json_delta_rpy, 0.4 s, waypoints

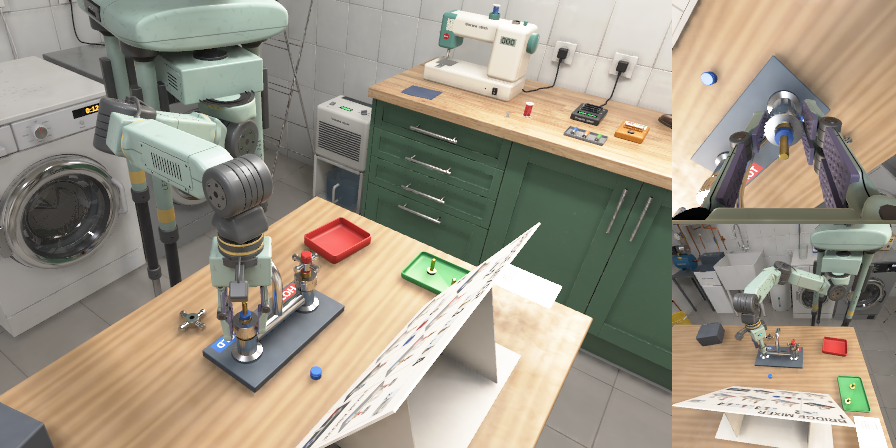R 759 -242 92, 1 -1 -100, -52 -86 0, 38. Base. Camera 1291 -498 681, -65 52 -56, 59 80 6

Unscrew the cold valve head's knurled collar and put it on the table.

{"arm": {"position": {"x": 0.4, "y": 4.4, "z": -0.9}, "rotation": {"roll": -0.1, "pitch": 0.7, "yaw": 47.2}, "grip": 0.28}, "base": {"forward": -0.1, "left": -0.1, "turn_left": 0.0}}
